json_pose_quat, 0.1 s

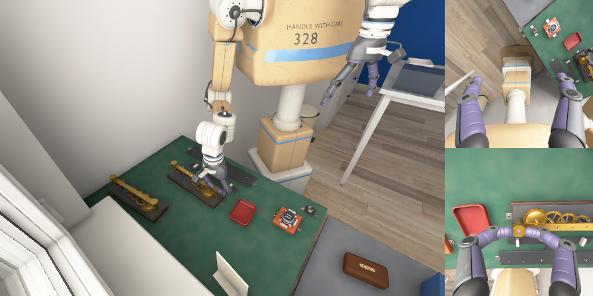R 241 -403 888, -1 1 -100, -85 -52 0, 18, tips 0 -17 130, 0 17 131. L 283 -29 1191, 0 0 -100, 0 -100 0, 126, tips 0 75 146, 0 -74 147. Base. Camera 679 -502 1448, -74 21 -64, 29 96 -2
{"right": {"position": [0.241, -0.403, 0.888], "rotation": [0.001, -0.873, 0.488, 0.005], "gripper": 0.018, "thumb": [0.000, -0.017, 0.130], "index": [0.000, 0.017, 0.131]}, "left": {"position": [0.283, -0.029, 1.191], "rotation": [0.000, -1.000, 0.000, 0.001], "gripper": 0.126, "thumb": [0.000, 0.075, 0.146], "index": [0.000, -0.074, 0.147]}, "base": [0.000, 0.000, 0.000]}

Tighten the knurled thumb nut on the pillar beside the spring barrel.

{"right": {"position": [0.241, -0.404, 0.888], "rotation": [-0.002, -0.832, 0.555, 0.003], "gripper": 0.003, "thumb": [0.000, -0.004, 0.121], "index": [0.000, -0.006, 0.116]}}
